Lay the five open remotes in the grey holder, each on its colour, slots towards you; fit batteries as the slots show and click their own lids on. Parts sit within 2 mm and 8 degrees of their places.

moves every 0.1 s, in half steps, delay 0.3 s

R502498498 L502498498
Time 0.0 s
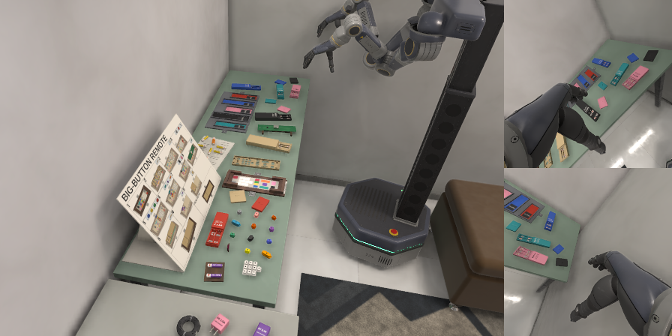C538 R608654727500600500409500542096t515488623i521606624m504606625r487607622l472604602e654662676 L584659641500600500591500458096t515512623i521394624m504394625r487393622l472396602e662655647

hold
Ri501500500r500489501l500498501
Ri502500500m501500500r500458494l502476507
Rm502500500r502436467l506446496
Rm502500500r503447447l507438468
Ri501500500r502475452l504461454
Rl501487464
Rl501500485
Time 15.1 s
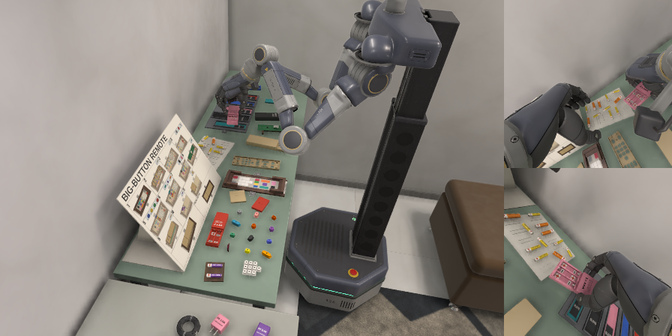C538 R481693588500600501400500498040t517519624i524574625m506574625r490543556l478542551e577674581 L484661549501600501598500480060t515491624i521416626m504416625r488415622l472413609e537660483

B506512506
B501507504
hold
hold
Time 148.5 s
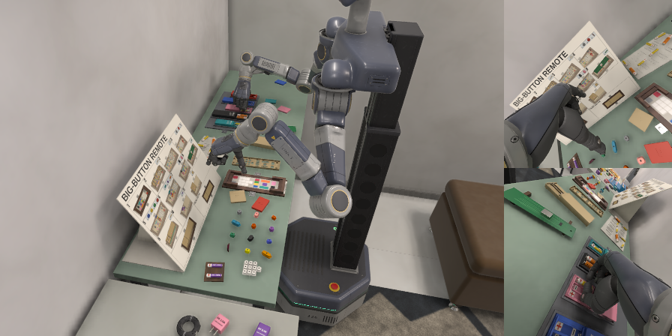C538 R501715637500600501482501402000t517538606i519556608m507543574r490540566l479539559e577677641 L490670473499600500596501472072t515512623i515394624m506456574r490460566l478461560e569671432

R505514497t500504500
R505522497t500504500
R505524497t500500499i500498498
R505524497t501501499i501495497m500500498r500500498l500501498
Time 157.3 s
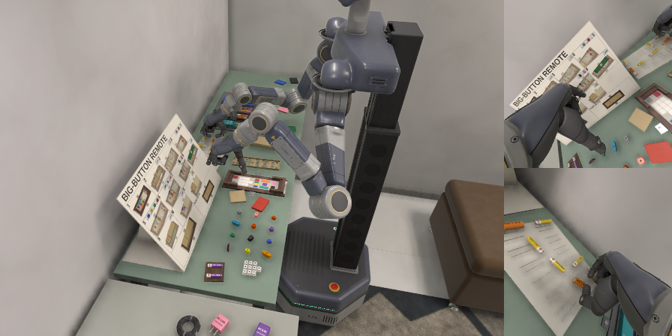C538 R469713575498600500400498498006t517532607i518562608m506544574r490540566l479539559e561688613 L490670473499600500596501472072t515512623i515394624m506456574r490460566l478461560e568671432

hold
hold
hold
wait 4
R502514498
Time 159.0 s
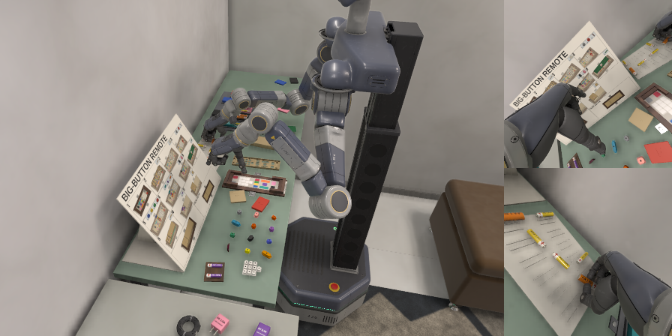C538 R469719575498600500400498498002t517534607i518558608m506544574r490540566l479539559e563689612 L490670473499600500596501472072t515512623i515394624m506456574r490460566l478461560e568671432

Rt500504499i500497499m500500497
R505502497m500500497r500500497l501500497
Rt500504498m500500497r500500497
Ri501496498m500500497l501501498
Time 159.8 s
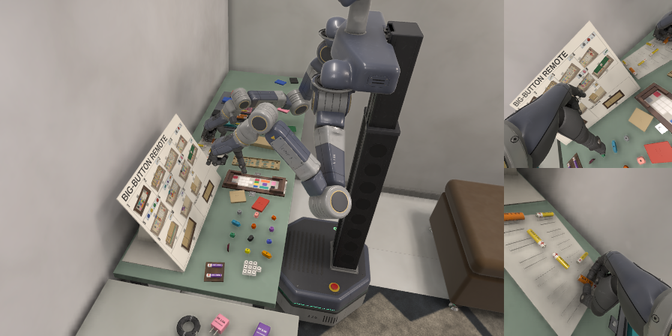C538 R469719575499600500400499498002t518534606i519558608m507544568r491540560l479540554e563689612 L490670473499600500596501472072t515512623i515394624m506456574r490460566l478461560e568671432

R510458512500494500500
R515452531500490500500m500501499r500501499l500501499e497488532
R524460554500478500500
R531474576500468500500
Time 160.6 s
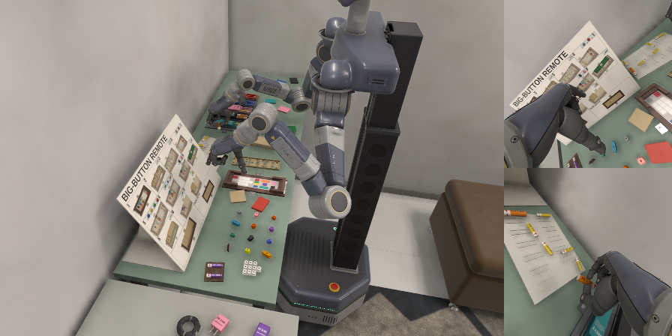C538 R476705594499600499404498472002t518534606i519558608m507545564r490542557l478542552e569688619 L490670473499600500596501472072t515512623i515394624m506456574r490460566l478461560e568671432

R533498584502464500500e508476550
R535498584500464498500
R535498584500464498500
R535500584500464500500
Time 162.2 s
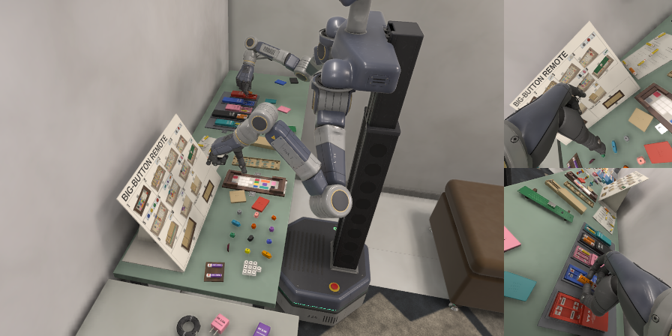C538 R505709669500600499476499403002t518534606i519558608m507545564r490542557l478542552e573664651 L490670473499600500596501472072t515512623i515394624m506456574r490460566l478461560e569671432

R499504492
hold
R494486487
hold
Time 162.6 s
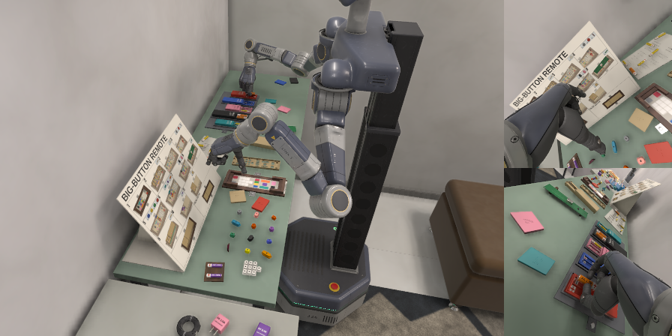C538 R507714674501600499482500402002t518534606i519558608m507545564r490542557l478542552e571661652 L490670473499600500596501472072t515512623i515394624m506456574r490460566l478461560e569671432

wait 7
Rt501503499r500501500
hold
R494488485
R492492487503496505500
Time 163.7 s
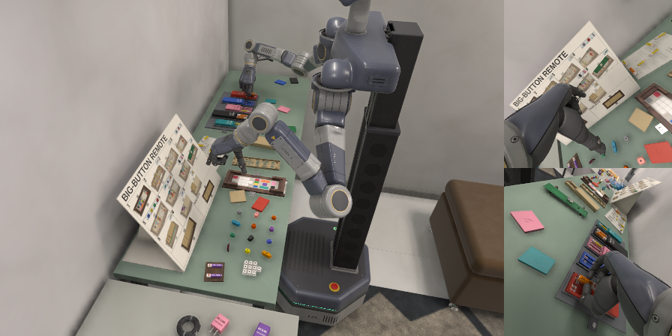C538 R507714674501600500481500402002t518534606i519558608m507545564r490542557l478542552e571661652 L490670473499600500596501472072t515512623i515394624m506456574r490460566l478461560e569671432

R490494486504498503500
R490492486
R492490485t500502499i500497498
R494488485t500501500i500499500
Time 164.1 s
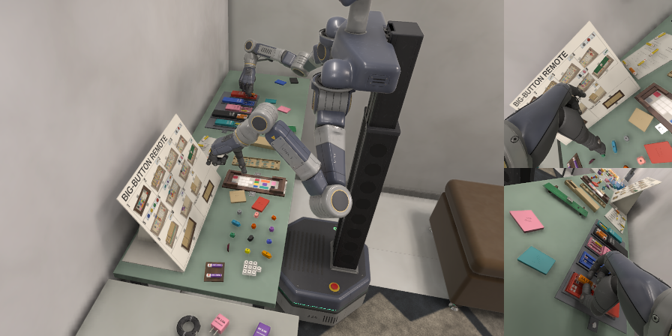C538 R507715674502600499480500402002t518534606i519558608m507545564r490542557l478542552e570661652 L490670473499600500596501472072t515512623i515394624m506456574r490460566l478461560e569671432

Rt500499500i500501500
Rt500497500i500503500
Ri500503500
hold
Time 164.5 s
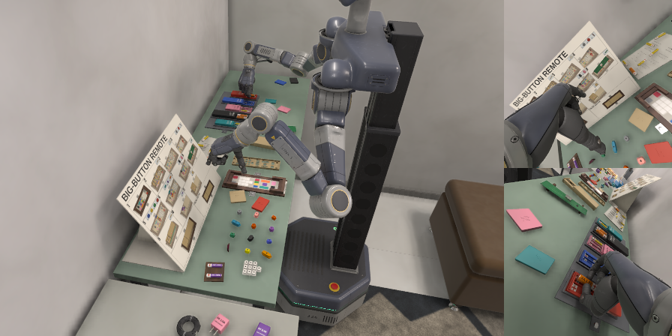C538 R507716674502600499479500402003t518534607i518558608m507545564r490542557l478542552e570661652 L490670473499600500596501472072t515512623i515394624m506456574r490460566l478461560e569671432

Rt499500500i500502500m500499504r500498503l500500502
Rm500500506r500498504l500500503
Rm500500506r500497504l501498505
R492478485i499501500m500500506r500499505l500499503
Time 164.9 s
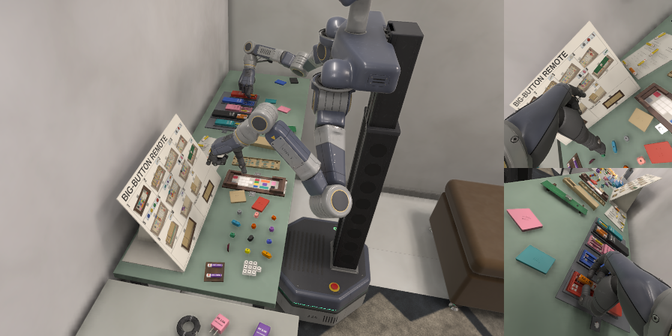C538 R507716674502600499479500402007t518531606i518561608m507544565r490542558l478542552e570661652 L490670473499600500596501472072t515512623i515394624m506456574r490460566l478461560e569671432

R494472485505492507500r500500504
R494472485505490509500m500499503r500501504l500500502
R494476485505490509500t500505500i500495500l501499503
R494480485
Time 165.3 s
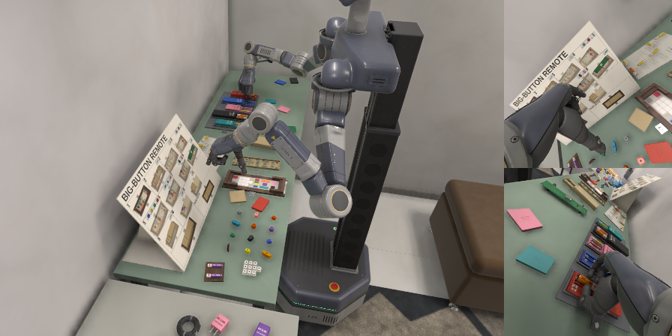C538 R507715674502600499480500402007t517531606i518562608m507544572r490539563l479540556e570661652 L490670473499600500596501472072t515512623i515394624m506456574r490460566l478461560e569671432

hold
Ri500495500
Rt500501500i500495500
R494488487t500501500i501495500
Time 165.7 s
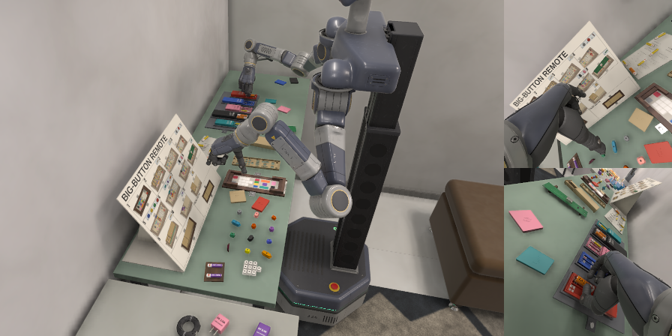C538 R507713674500600500482500402001t517535606i518558608m507543574r490540566l479539559e571661652 L490670473499600500596501472072t515512623i515394624m506456574r490460566l478461560e569671432

R494492487t500502500i500495500
R494502487503492507500t500503500i500497500
R494510485t500504500
R494510485t500504500
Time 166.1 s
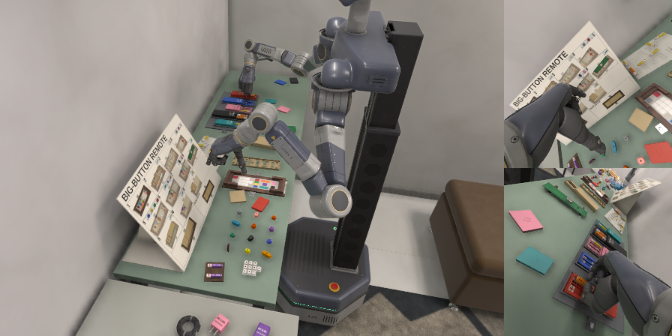C538 R506714674500600500482500402000t517537606i519553608m507543574r490540566l479539559e571661652 L490670473499600500596501472072t515512623i515394624m506456574r490460566l478461560e569671432

R494508487
R492506487i500499499
Rt501501502
R492504489i500499499
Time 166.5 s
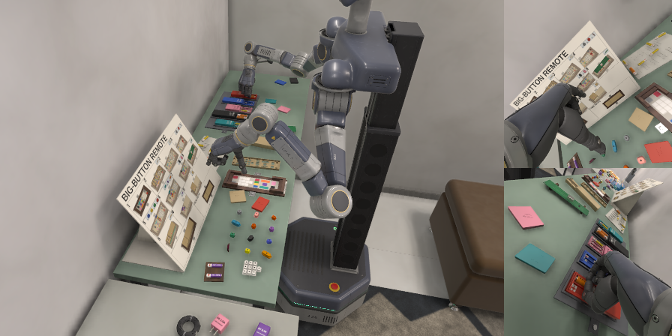C538 R506716674500600499482499402000t517541605i519554609m507543574r490540566l479539559e570662652 L490670473499600500596501472072t515512623i515394624m506456574r490460566l478461560e569671432

Ri500499500
Ri500499500
Rt501496503i501498499r500500499
Rt501498502i501495498m500500497r500500497l500500498
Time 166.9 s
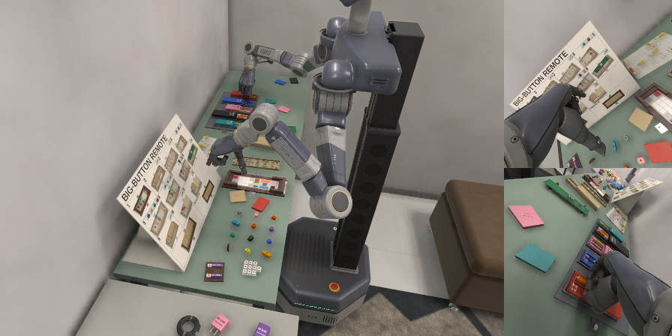C538 R506717674500600499482499402000t517543603i519556608m507543574r490540566l479539559e569661652 L490670473499600500596501472072t515512623i515394624m506456574r490460566l478461560e568671432

hold
Rm500500497r500500497l500500497
Rm500500497r500500497
Rm500500497l501500498
Rm500500497r500500497l501501498
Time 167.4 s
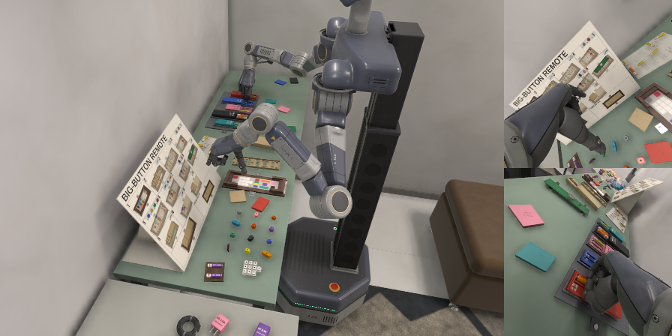C538 R506717674500600499482499402000t517543602i519556607m507543571r490540563l479539557e569661652 L490670473499600500596501472072t515512623i515394624m506456574r490460566l478461560e568671432

Rm500500497r500500497l500501498
hold
Rm500501497r499501498l500500498
hold
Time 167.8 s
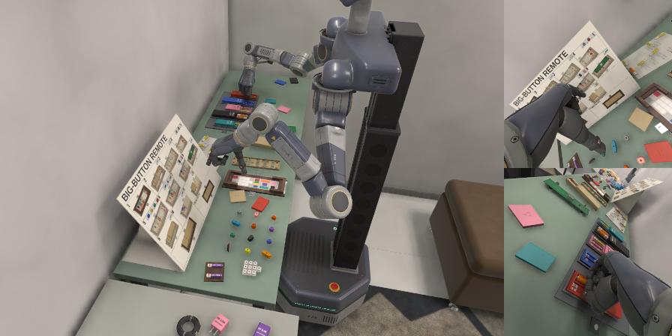C538 R506717674500600499482499402000t517543602i519556607m507543567r491540560l479540555e569661652 L490670473499600500596501472072t515512623i515394624m506456574r490460566l478461560e568671432

R494502487
Rr500501499l500501499
R494500487
R494492487505494505500t500498503i500497499m500500501r500501501l500500501
R496480487t501494504i500501500m500499505r500500503l501499504
R496466485t500491504i499504500m500498508r500499504l500499503
R495454479503496505500t500492503i499506501m500500504r500497504l500499505
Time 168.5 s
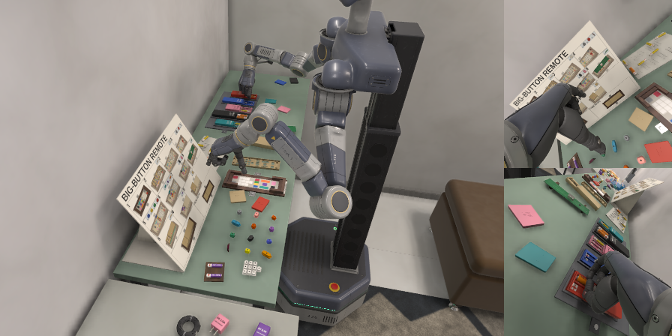C538 R506717674500600499482499402000t517543602i519556607m507544565r490542558l478541552e570662652 L490670473499600500596501472072t515512623i515394624m506456574r490460566l478461560e568671432

R491454454502508502500i499504501m500500502r500498504l500499504e483488503
R481464426502522500500m499500502l501499503e497510491
R472472407504528501500m499500502r500500502e499526480
R469480398504532503500m500500502l500500501
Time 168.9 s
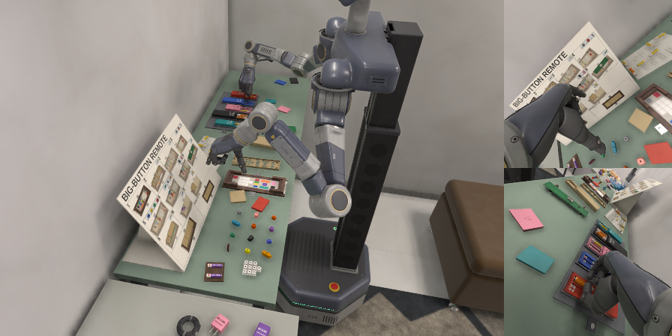C538 R506712673500600500481500402002t517534606i518560608m507543571r490540562l478540557e573663652 L490670473499600500596501472072t515512623i515394624m506456574r490460566l478461560e569671432

R472488396502536500500m500501502r500501501
R474492397500536498500r500501501
R474494395500536500500r500501501
R474496395500536500500
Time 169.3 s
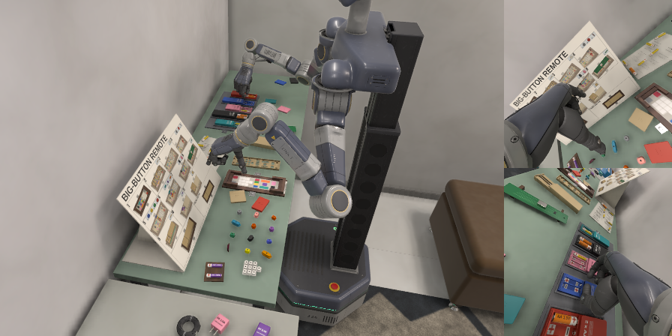C538 R499707653500600502458502409004t517533607i518561608m506543573r490539565l479539559e578674644 L490670473499600500596501472072t515512623i515394624m506456574r490460566l478461560e568671432

R472498396500536498500e484518473
R472498396500536498500e481512477
R472498396500536500500e478512474
R472500394500536500500
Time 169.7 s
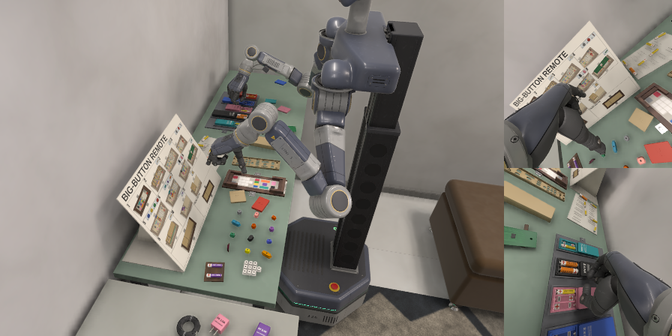C538 R492705631501600503435503424004t517533607i518561608m506544574r490540566l478539560e578682635 L490670473499600500596501472072t515512623i515394624m506456574r490460566l478461560e568671432

R474502395500536498500
R474502397500536498500
R472502396502536500500
R472504396502538500500
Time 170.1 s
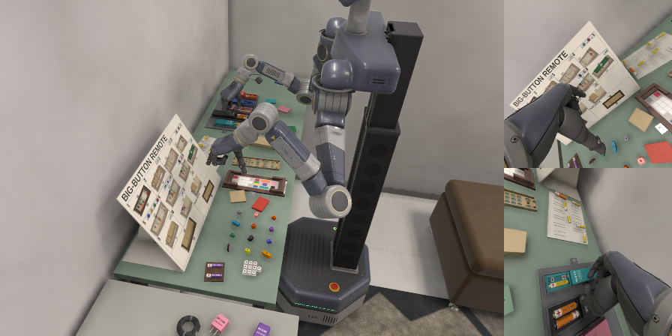C538 R485705608503600503417504445004t517533607i518561608m506544574r490540566l478539560e574686627 L490670473499600500596501472072t515512623i515394624m506456574r490460566l478461560e568671432

R472506396500538498500
R472506396500536498500e435480478
R472508396500536500500e431476473
R472508396500536500500
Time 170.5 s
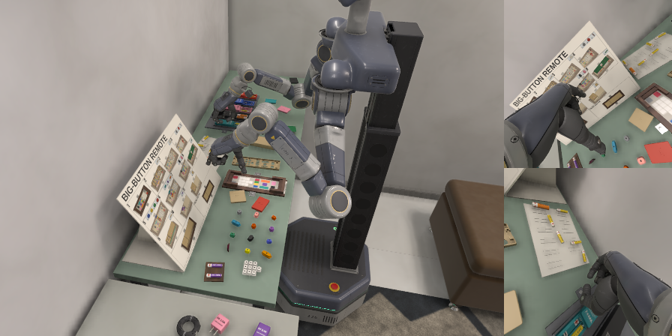C538 R478705586505600502405505471004t517533607i518561608m506544574r490540566l478539560e563686620 L490670473499600500596501472072t515512623i515394624m506456574r490460566l478461560e568671432

R474510395498536500500
R474512397498536500500
R476518405500534498500
R479520416500530500500
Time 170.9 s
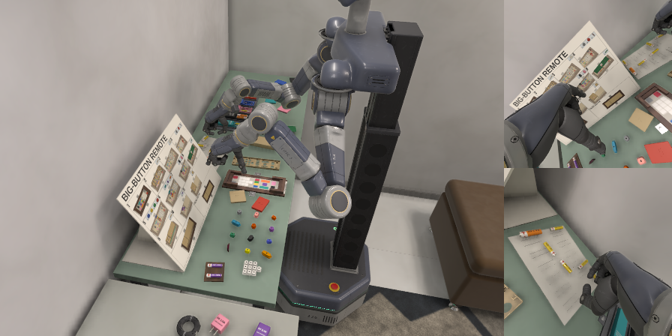C538 R471707564506600501400506498004t517533607i518561608m506544574r490540566l478539560e548681610 L490670473499600500596501472072t515512623i515394624m506456574r490460566l478461560e568671432

R487522439500520500500
R495524467
R498516486498502502500
R503508494
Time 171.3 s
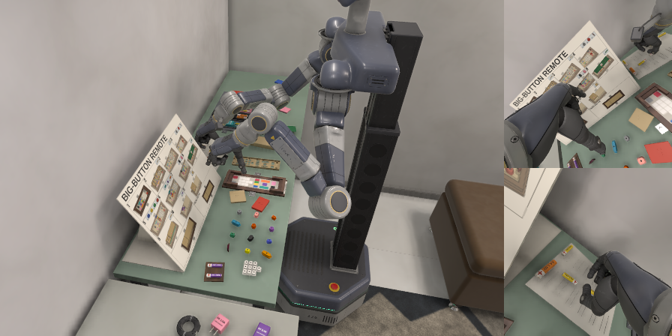C538 R465711545507600499403507522004t517533607i518561608m506544574r490540566l478539560e538675595 L489670473499600500596501472072t515512623i515394624m506456574r490460566l478461560e568671432

hold
hold
hold
hold
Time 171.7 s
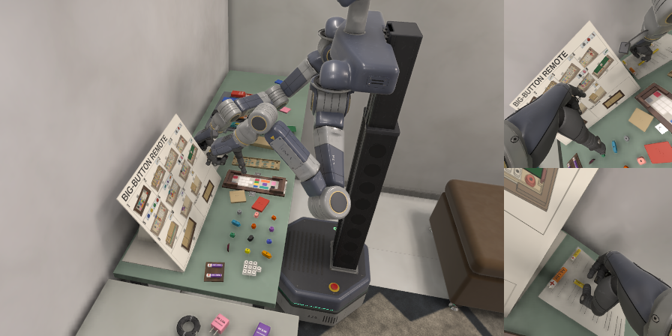C538 R464713542507600498403507524004t517533607i518561608m506544574r490540566l478539560e538676594 L490670473499600500596501472072t515512623i515394624m506456574r490460566l478461560e568671432

hold
hold
R502500498
hold
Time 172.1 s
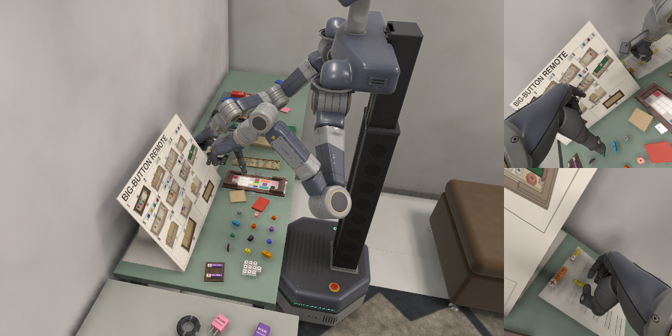C538 R464713542507600498403507524004t517533607i518561608m506544574r490540566l478539560e538676594 L490670473499600500596501472072t515512623i515394624m506456574r490460566l478461560e568671432

R504504499
R506516499500500498500
R506526499e498498512
R504528499
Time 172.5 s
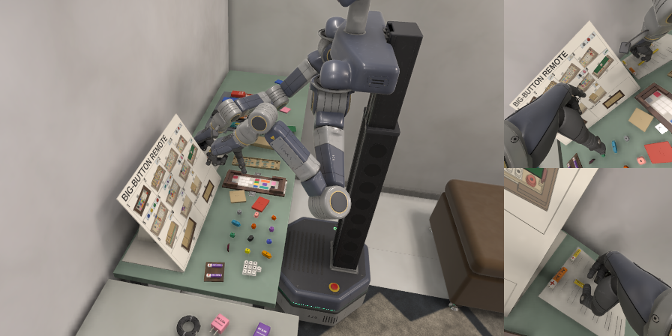C538 R464714542507600498403507524004t517533607i518561608m506544574r490540566l478539560e538676594 L490670473499600500596501472072t515512623i515394624m506456574r490460566l478461560e568671432

R502522498t500505500i501495500
R503514496
R503506496i501494500
Ri500494500
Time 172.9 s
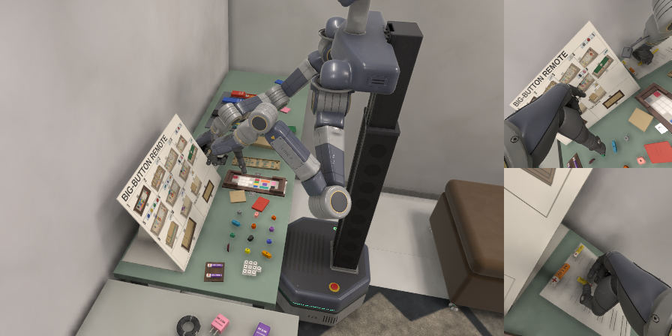C538 R465719542508600498403508524003t517534607i518561608m506544574r490540566l478539560e539676595 L490670473499600500596501472072t515512623i515394624m506456574r490460566l478461560e568671432

Rt500498498i500498498
Rt501501497i501496497m500500497r500500497l501500497
Rt501502497
Rt501504498i501496498m500500497r500500497
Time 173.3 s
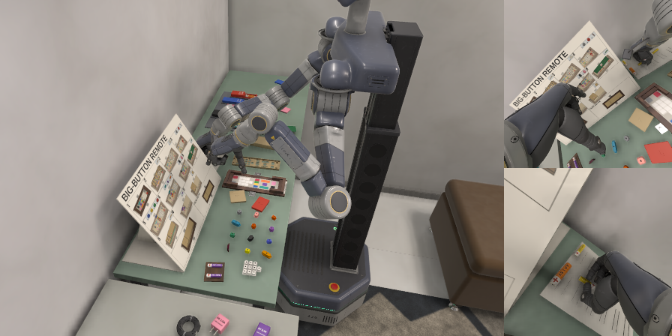C538 R465719542508600498403508524000t517536607i518556609m506544574r490540566l478539560e539676595 L490670473499600500596501472072t515512623i515394624m506456574r490460566l478461560e568671432

Rm500500497r500500497l501501497
Rm500500497r500500497
Rm500500497
Rm500500497r500501497l500500498
